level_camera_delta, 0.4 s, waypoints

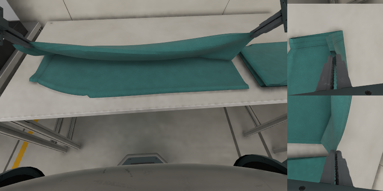R 462 308 502, -4 88 48, -7 -48 87, 3. L -495 340 478, -4 88 48, -7 -48 88, 7. Base. Head -3 57. Camera 492, 0 84 54, 100 0 0

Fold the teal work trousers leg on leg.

R503537448514500501497 L502530467513500501501 B500500500 E499500
